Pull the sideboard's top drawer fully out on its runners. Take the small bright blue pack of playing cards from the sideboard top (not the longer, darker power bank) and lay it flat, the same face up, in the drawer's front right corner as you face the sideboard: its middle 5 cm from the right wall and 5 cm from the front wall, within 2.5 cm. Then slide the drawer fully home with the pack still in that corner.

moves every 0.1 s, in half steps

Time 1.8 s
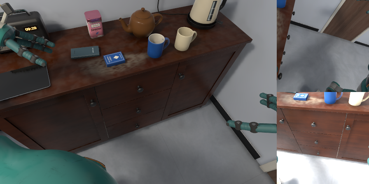C555 R584607306457559568584499554126t500425646i512574647m488574647e597609203 L435593346582557498526459413126t500575645i512426647m488426647e350622326

hold
R500508500e501516509 L500508500
R501524502e502544516 L501524502498500501500e506526505
R501540502498500501500e501564519 L501540502e509544509
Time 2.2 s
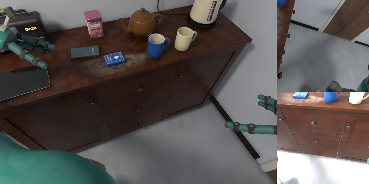C555 R584610306457559568584499554126t500425646i512574647m488574647e597613205 L435597346582557497526458413126t500575645i512426647m488426647e351624327

R500548500e501572519 L501548502e507552507
R499550498e500574517 L500548500e507556507
R499542498502500499500e499568516 L499542498e507552507
R502532499e502556516 L499534498e506542508
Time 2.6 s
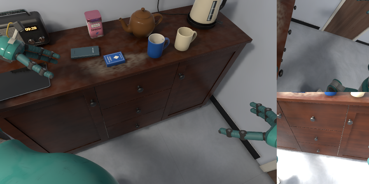C555 R584621306457559568584499554126t500425646i512574647m488574647e597629208 L435607346582557497526458413126t500575645i512426647m488426647e353636328

R502516499e503540515 L499518498502500499500e504526509
R500504500e503520510 Le503510508
hold
hold
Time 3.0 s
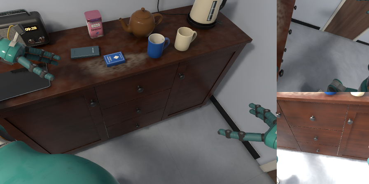C555 R584621306457559568584499554126t500425646i512574647m488574647e597634211 L435608346582557498526459413126t500575645i512426647m488426647e353639330

R500502500500500500500
Rt500501500i500499500m500499500 Lt500499500i500501500m500501500
R492508506503500500500t500509500i500491500m500491500 L505502507501500502500t500491500i500509500m500509500
R478522518504502502500t500512500i500488500m500488500 L513506518502500506500t500488500i500512500m500512500
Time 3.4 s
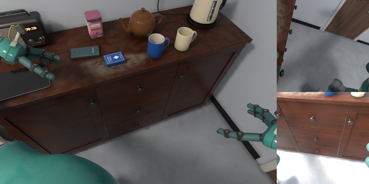C555 R583623307457558569585499553120t500431646i512568647m488568647e597635210 L436608347582557498527459413121t500570646i512432647m488432647e353639330

R466538531505502504500t500511500i500489500m500489500 L522510531503500510500t500489500i500511500m500511500
R456548541508504504500t500508499i500490499m500490499 L531514540504502512500t500492500i500511500m500511500
R448556547511504505500t500506500i500489500m500489500 L535516546505502514500t500493500i500510500m500510500
R441562552512504506500t500506500i500489500m500489500 L536518551505500514500t500494500i500504500m500504500
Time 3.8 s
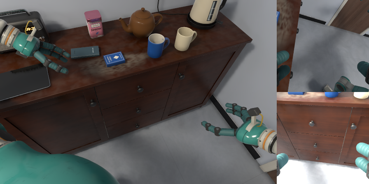C555 R573633316457553574586498551095t500441646i512554647m488554647e595642211 L442612356576565499529464411096t500558646i512445647m488445647e354631334

R439564553513506508500t500506500i500488500m500488500 L537520552506500515500t500494500i500504500m500504500
R439566553512506506500t500507500i500489500m500489500 L540520553506500515500t500502500i500503500m500503500
R439566556512504506500t500508500i500490500m500490500 L540520553506500515500t500492501i500512500m500512500
R439564556512504506500t500508500i500495500m500495500e472560530 L540520553506500515500t500498500i500501500m500501500e534466535
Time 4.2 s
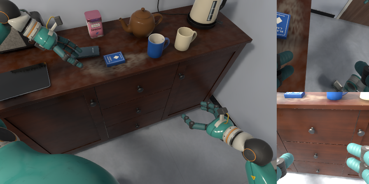C555 R559647329457544579588498548074t500450646i512541647m488541647e591652215 L450617367567574501533472410084t500553647i512452647m488452647e357620339

R441564554512506506500t500509500i500497500m500497500 L540520553506500515500t500490500i500506500m500506500e542480539
R441566554512506506500t500509500i500498500m500498500 L540522553506500515500t500501499i500496500m500496500e552490542
R441566554512506506500t500504499i500493499m500493499 L539524551506500515500
R439564556512506506500t500502500i500499500m500499500 L539524551506500515500
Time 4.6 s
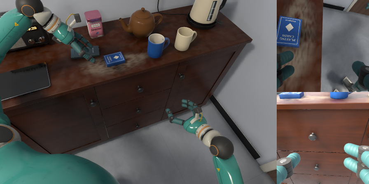C555 R546660341459534585590498544061t500458645i512537646m488537646e583666222 L458622379558582504535480409085t500552646i512450647m488450647e368617348

R440564557512504506500t500507499i500495499m500495499 L539524551506502515500
R440566557512504506500t500502500i500502500m500502500 L539524551506502515500
R442566556512506506500 L539526551506500515500
R443564558512506506500 L537526549507500517500
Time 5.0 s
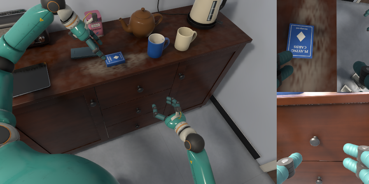C555 R532674353460524589591499541060t500461645i512538646m488538646e569680230 L466627390547588507536487408087t500553646i512449647m488449647e382617355

R444564559512506506500 L537528549507500517500
R445564561512506506500t500499500i500501500m500501500e432538539 L537530549506500515500
R450560560511504505500e441528542 L535530546506500513500
R456552558511504505500e458514544 L532530541506500513500
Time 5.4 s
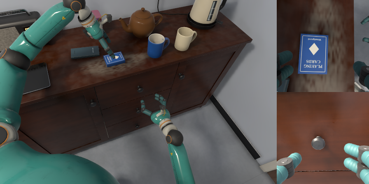C555 R520687367462515591592499538061t500460645i512538646m488538646e555688238 L473634401537592510536496407087t500553646i512449647m488449647e395616360

R469542549508504504500e477504541 L525526531505500511500
R481532538505504504500e490500534 L518520522504500509500
R490518524e496498522 L510512515
R495506511e497498510 L505504507501500502500
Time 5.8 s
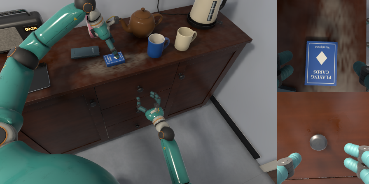C555 R516692374464510593593500536061t500460645i512538646m488538646e552688246 L477638405532594512536500407087t500553646i512449647m488449647e402615361

hold
hold
R501502502t500501500i500499500m500499500 L499502498t500498500
R494502512t500505500i500495500m500495500 L497510500t500495500i500501500m500501500
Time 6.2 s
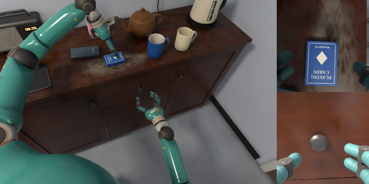C555 R516692375464511593593500536061t500461645i512538646m488538646e552688246 L477638405532594512536500407086t500552646i512449647m488449647e402615361

R483502524 L496518501t500488500i500506500m500506500
R475502537t500505500i500495500m500495500 L496528501t500498500i500501500m500501500
R474502546t500505500i500495500m500495500 L494534499t500491500i500508500m500508500
R480500544t500505500i500495500m500495500 L494538499t500505500i500500499m500500499
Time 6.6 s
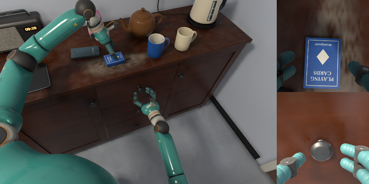C555 R511693383464511593593500537048t500467645i512532646m488532646e548687254 L475644405532594512536500407073t500544646i512454647m488454647e400618361

R484500536t500505500i500495500m500495500 L497536500t500497500i500505500m500505500
R489502525t500505500i500495500m500495500 L500532500500498500500t500506500i500497500m500497500
R493500517t500505500i500495500m500495500 L500526500
R497500510t500505500i500495500m500495500 L500520500
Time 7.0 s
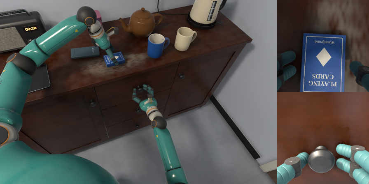C555 R509693387464511593593500536037t500473645i512527646m488526646e547686260 L475651405531594513537500407079t500549646i512453647m488453647e398622360

R495500506500500500500t500505500m500495500 L500514500
R495498506t500505500m500495500 L498512501
Rt500505500i500496501m500495500 L498510501
Rt500502500m500496500
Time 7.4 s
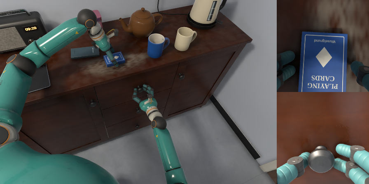C555 R509693387464511593593500536031t500476646i512527646m488521646e546686259 L475652405532594513537500407080t500549646i512452647m488452647e398623360

Rt500499500m500496500
Ri500500501m500496500
Rm500496500
Rt500501500i500501500m500495500 Lt500495500i500504500m500504500
R495500503500498500500m500495500 Lt500488500i500512500m500512500
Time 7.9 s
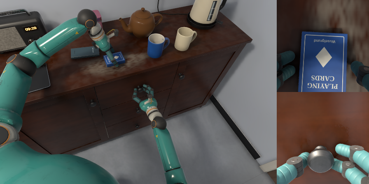C555 R509693387465510593593500535029t500475646i512526646m488515646e546686259 L475653405531594513537500407079t500549646i512452647m488452647e397623360

R497498500m500495500 L501504502
Rm500495500 Lt500499500i500501500m500502500
Rt500501500m500499500 Lt500492498i500505499m500507499
R500500500t500511497i500493499m500493497 Lt500481496i500514498m500515498
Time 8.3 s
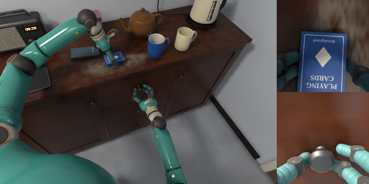C555 R509693387464510593593500536027t500476646i512527646m488512647e546686259 L475653405531594513537500407065t500541646i512460647m488458646e398623360

Rt500521492i500485496m500485493 Lt500470492i500523495m500524496
R500500497t500527487i500479493m500480489 Lt500473493
R504498492t500524488m500480490 L502500499i500523496m500523497
R512498482t500524489i500487496m500478490 L500490497t500476494i500521496m500521497
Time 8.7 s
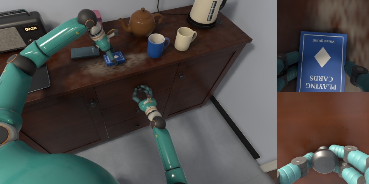C555 R508693387464511593593500537013t500483643i512516644m488511646e546686260 L475653405531594513537500407060t500538645i512461646m488460646e398623360

R518498467 L502476496499502498500t500478495i500520497m500519498
R524498451 L500456497t500479496i500518498m500518498
R531498436 L504446495500502500500t500480496m500517498
R533498422 L522446482t500481496i500517498
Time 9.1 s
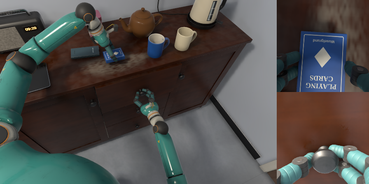C555 R511693380464511593593500537013t500484644i512516644m488511646e548688252 L475645405532594512536500407060t500538645i512461647m488460646e399619360

R538498412 L542454466500502500500
R539498403 L552470453500504500500m500516498
R543498398 L557484450
R542498397 L562494449500502500500
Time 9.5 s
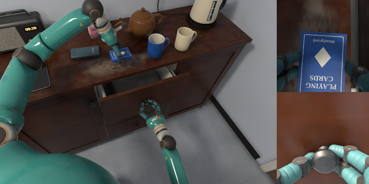C555 R518693362464510593593500536013t500484644i512516644m488511647e555688234 L486639396532594511534500406060t500538645i512461647m488460646e406616362

R541498395 L564498452500502500500
R542498394 L566498458500504500500
R542498394 L569498463
R541498395 L575498467500502500500
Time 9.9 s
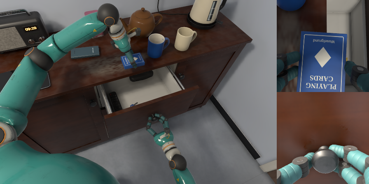C555 R527693341464510593593500536013t500484644i512516644m488511647e568679215 L500638387532594511532500405060t500538645i512461647m488460646e417616362

R539498396 L575500471500502500500
R538498402 L576498476500504500500
R536498409 L578498479
R531498419 L578498482502502499500
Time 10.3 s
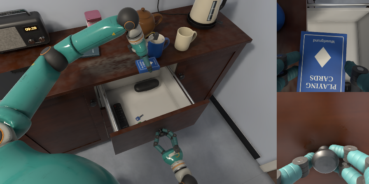C555 R533693324464510593593500536013t500484644i512516644m488511647e584659204 L515638383532594510530499405060t500538645i512461647m488460646e432614360

R526498430 L577498484502502499500
R521498446 L572500488500504500500
R515498460 L565500491
R511498470 L550498491
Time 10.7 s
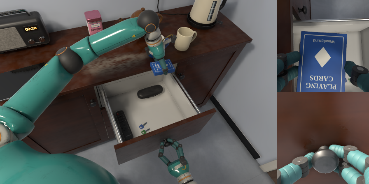C555 R538693312464510593593500536013t500484644i512516644m488511647e588649200 L533639380532594509528500404060t500538645i512461647m488460646e447610355

R507498478 L535498495
R504498485 L519498496
hold
hold
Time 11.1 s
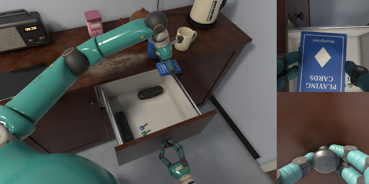C555 R538693311464510593593500536013t500484644i512516645m488511647e589648199 L537639379532594509528500404060t500538645i512461647m488460646e451609353

hold
L506500484500508500500
R504498488 L512502465502514499500
L521506443502520499500
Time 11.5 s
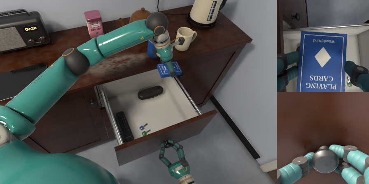C555 R538693311464510593593500536013t500484644i512516645m488511647e589648199 L539639376533594508523500403060t500538645i512461647m488460646e452609353

R503498490 L528512429500524500500
L533524418500528500500
R501498492 L534534417500532500500
L530548432499532498500
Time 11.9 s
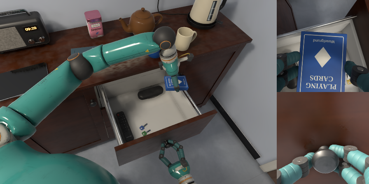C555 R538693311464510593593500536013t500484644i512516644m488511647e589648199 L545644360534594501503500400060t500538645i512461647m488460646e455613351

L526562450499530498500
R503498493 L520580469500528500500
L516588484500526500500
L512594489500520497500
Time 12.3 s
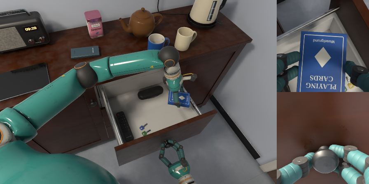C555 R538693311464510593593500536013t500484644i512516644m488511647e589648200 L550661352533594493481500402060t500538645i512461647m488460646e458622348

L510596493500512497500
L510598493e504556482
L510598493
L508596494
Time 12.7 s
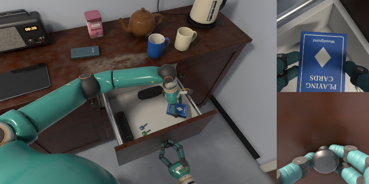C555 R538693311464510593593500536013t500484644i512516644m488511647e589648200 L552682350534594491475500403060t500538645i512461647m488460646e459633344

L507592495
L507580495
L505564497
L505546497
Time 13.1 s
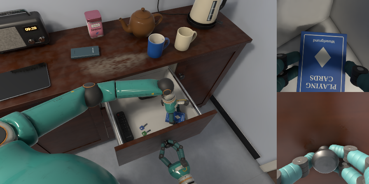C555 R538693311464510593593500536013t500484644i512516644m488511647e589648200 L553700349534594491475500403060t500538645i512461647m488460646e460641340

L503534498
L502522499
L500514500
L500506500
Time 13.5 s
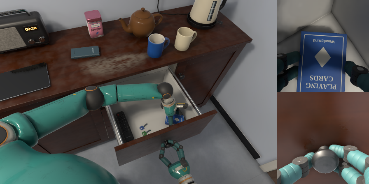C555 R538693311464510593593500536013t500484644i512516644m488511647e589648200 L554706349534594492475500403060t500538645i512461647m488460646e461643338

hold
L502498499
hold
hold
L503502498
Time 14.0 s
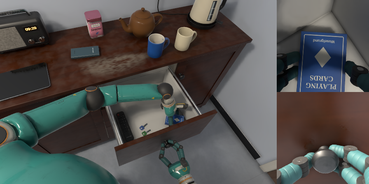C555 R538693311464510593593500536013t500484644i512516644m488511647e589648200 L554706349534594492475500403060t500538645i512461647m488460646e462643338

L508504497
L508506497
L508506497
L508508497
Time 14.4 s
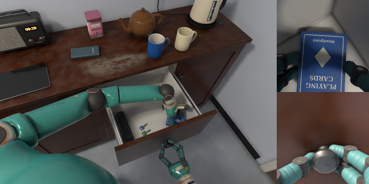C555 R538693311464510593593500536013t500484644i512516644m488511647e589648200 L555707349534594492475500403060t500538645i512461647m488460646e464643336

L509506499
L506506498
L504508499
L503510498
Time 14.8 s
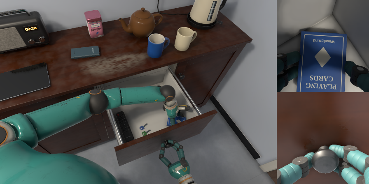C555 R538693311464510593593500536013t500484644i512516644m488511647e589648200 L557709349534594492475500403060t500538645i512461647m488460646e466643334

L503510498
L502510499
L500512500
R500500500 L499498498
